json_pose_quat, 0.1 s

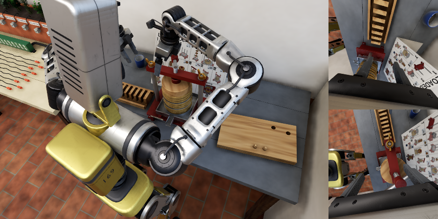R 385 33 392, -6 26 -96, 99 17 -1, 109. L 452 283 271, 6 -34 -94, 99 17 0, 56. Base. Camera -130 -393 999, 44 39 -81, 56 -82 -9
{"right": {"position": [0.385, 0.033, 0.392], "rotation": [0.107, -0.638, -0.758, -0.083], "gripper": 0.109}, "left": {"position": [0.452, 0.283, 0.271], "rotation": [0.135, 0.636, 0.752, -0.111], "gripper": 0.056}, "base": [0.000, 0.000, 0.000]}

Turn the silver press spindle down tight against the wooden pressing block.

{"right": {"position": [0.406, -0.005, 0.391], "rotation": [0.106, -0.638, -0.758, -0.086], "gripper": 0.110}}
